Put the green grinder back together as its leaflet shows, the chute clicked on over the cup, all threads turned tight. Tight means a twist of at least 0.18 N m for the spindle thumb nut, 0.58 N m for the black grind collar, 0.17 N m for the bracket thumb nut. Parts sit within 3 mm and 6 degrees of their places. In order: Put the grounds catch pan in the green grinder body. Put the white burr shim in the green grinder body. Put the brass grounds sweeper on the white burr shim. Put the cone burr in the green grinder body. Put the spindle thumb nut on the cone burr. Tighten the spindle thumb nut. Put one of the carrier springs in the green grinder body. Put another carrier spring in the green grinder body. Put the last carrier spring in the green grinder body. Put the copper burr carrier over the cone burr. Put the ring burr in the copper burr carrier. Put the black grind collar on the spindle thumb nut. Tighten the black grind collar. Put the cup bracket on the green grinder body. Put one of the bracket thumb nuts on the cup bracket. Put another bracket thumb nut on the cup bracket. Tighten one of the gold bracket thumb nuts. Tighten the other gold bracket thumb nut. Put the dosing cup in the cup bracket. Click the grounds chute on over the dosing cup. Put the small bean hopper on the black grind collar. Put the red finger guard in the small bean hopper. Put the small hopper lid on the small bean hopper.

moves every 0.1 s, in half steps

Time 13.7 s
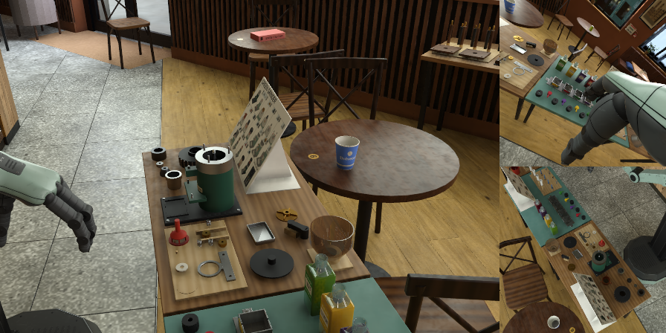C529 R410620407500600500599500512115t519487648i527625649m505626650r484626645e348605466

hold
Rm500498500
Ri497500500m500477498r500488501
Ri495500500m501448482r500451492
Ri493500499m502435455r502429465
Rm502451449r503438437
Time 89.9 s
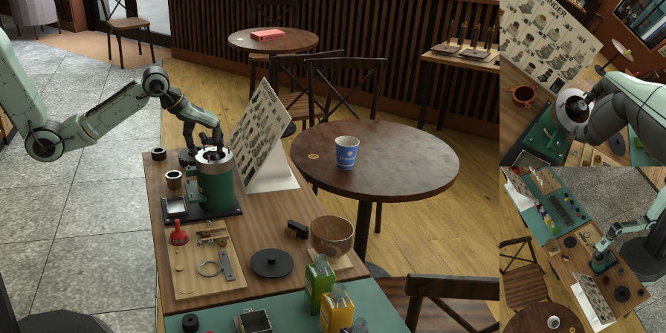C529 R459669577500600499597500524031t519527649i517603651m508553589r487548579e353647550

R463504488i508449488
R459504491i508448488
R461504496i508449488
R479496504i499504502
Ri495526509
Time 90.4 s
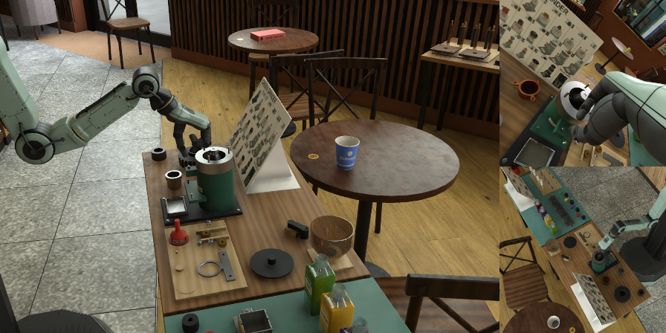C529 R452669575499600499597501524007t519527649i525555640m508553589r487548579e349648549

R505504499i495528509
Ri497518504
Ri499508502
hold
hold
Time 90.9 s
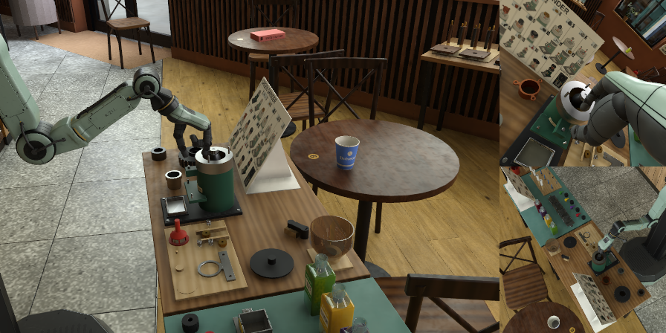C529 R452669575498600499597502524022t519527648i520584650m508553589r487548579e349648549

hold
R502500501
hold
hold
hold
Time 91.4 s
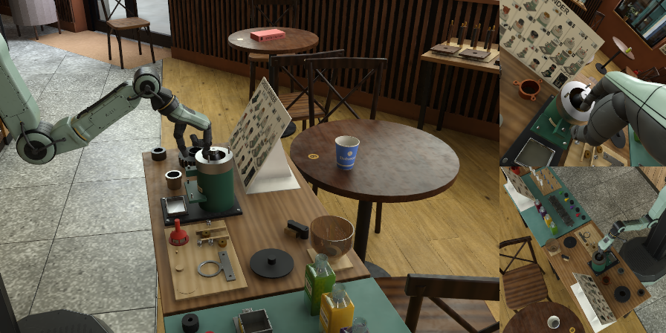C529 R452669575498600499597502524022t519527648i520584650m508553589r487548579e349648549

hold
R503500502
R504500505
R504500505
R504500505
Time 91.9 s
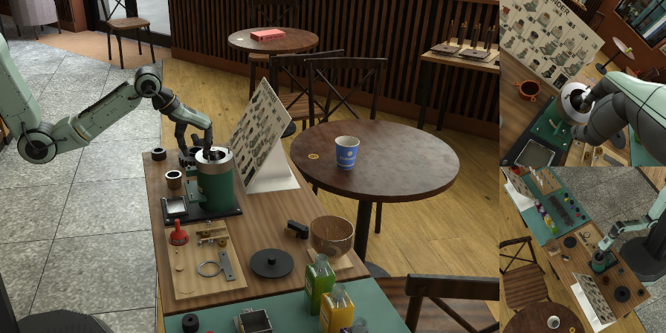C529 R453669576498600499597502524022t519527648i520584650m508553589r487548579e350648550

R503498502
R502494501
R500484500
R500474500
R500466500
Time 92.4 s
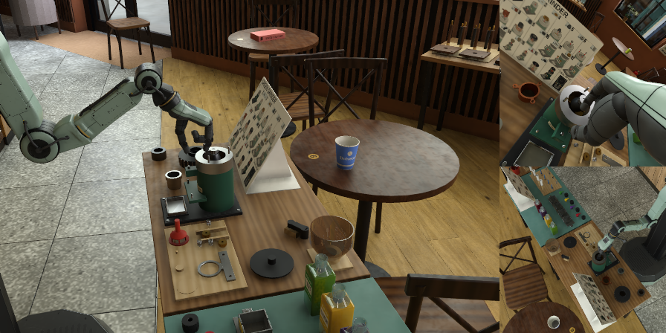C529 R454666576498600499597502524022t519527648i520584650m508553589r487548579e351647550

R500466500
R500480500
hold
hold
R506490481500492500500t500503500i500497500
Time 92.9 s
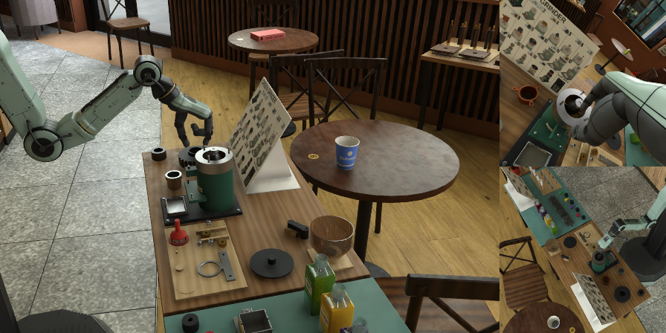C529 R454661576498600499597502524022t519527648i520584650m508553589r487548579e354647550

R514486460500482500500t500506500i500494500
R522502437503472499500
R528530419503466499500t500504500
R524572426501468498500t500506499i501492498m500500499r500500499
R517604445501476498500t500499500i500499500m499500500r500500501
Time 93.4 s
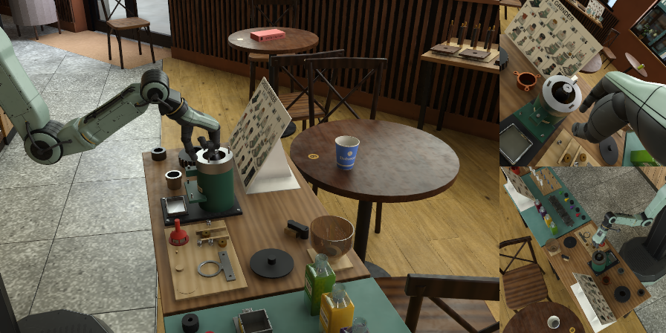C529 R459667560499600500588501548012t519534648i520578650m508553589r487548579e358646544

R512620459500482500500t500501500i500497500r500500501
R510622462500484500500t500499501i500503501m500500501r500500501
R507618472501488498500
R505604482499492497500i500502500
R502576492
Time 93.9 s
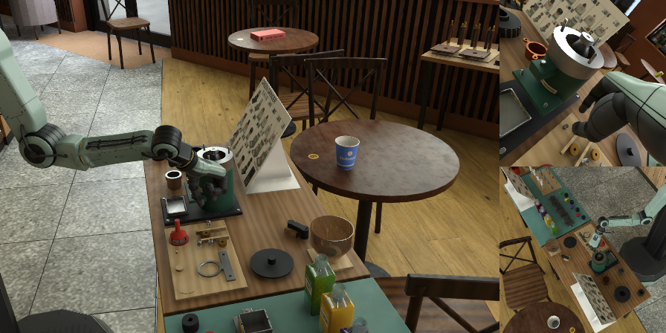C529 R462699550499600500580501560011t519534649i521578650m508553590r487548580e357646540

R499546497
R497522501
hold
hold
hold
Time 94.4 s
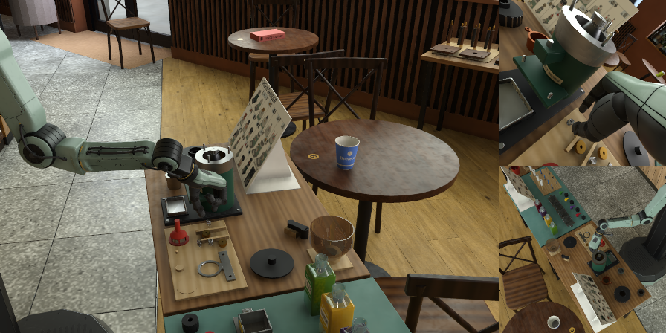C529 R462705550500600500580500560011t519534649i521578650m508553590r487548580e356646540

R501516503
R501530503501500498500
R499538502
R500538500
R500528500
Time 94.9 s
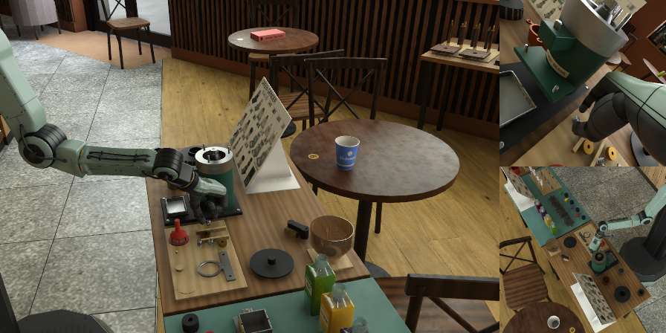C529 R462713550500600500580500560011t519534649i521578650m508553590r487548580e356646540

R500516500
R499508502
R500502500
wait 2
R500500500t500503500i500498500
Rt500506500i500495500
